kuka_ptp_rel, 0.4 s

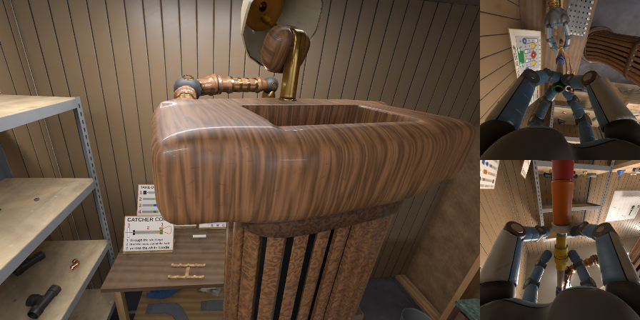R joints 67 27 -64 68 113 -101 -144, 591 -236 379, -3 100 0, -71 -2 71, 60, tips 0 -40 179, 40 0 179, 0 39 179, -40 0 179. L joints -3 110 -92 82 109 -91 123, 588 -229 762, 1 1 -100, -78 -62 -1, 22, tips 0 16 178, 19 5 178, -2 -25 179, -21 -2 177. Torso joints 744. Base. Camera -453 298 1127, 86 -33 -39, -33 -94 5

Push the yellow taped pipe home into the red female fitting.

R: PTP_REL {A1 0.52, A2 -0.35, A3 -0.10, A4 0.45, A5 -0.29, A6 -0.21, A7 0.17}
R: GRIP(50.0)
R: SET_thumb({thumb_x 0.0, thumb_y 5.2, thumb_z 0.0})
R: SET_index({index_x -5.3, index_y 0.1, index_z -0.3})
R: SET_middle({middle_x 0.0, middle_y -5.9, middle_z -0.3})
R: SET_ring({ring_x 5.4, ring_y 0.0, ring_z 0.1})
L: GRIP(6.6)
